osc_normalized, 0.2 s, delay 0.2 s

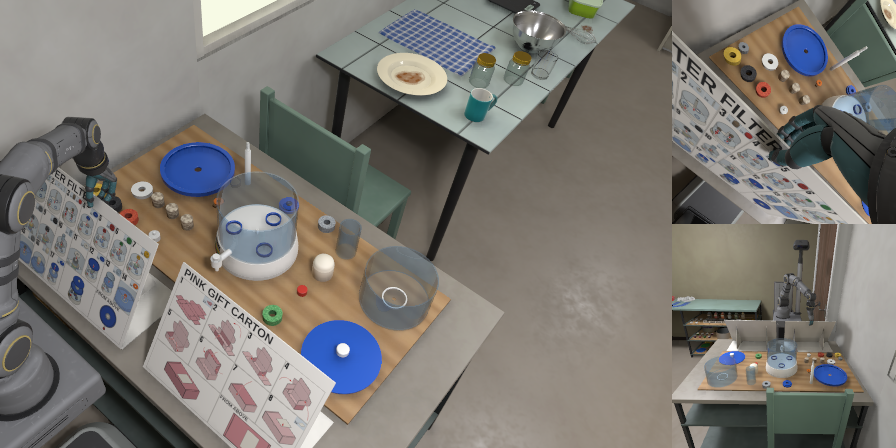R 419 226 248, -51 -1 -86, 86 1 -51, 10, tips 13 30 105, 20 53 105, 5 51 105. Base. Camera -45 -706 1317, 57 34 -75, 62 -78 11

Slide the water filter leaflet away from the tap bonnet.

[0.000, 0.000, 0.000, 0.000, 0.000, 0.000, 0.98, 0.000, 0.000, 0.000, 0.000, -0.020, 0.000, 0.000, -0.025, 0.001, 0.000, 0.000, 0.000]
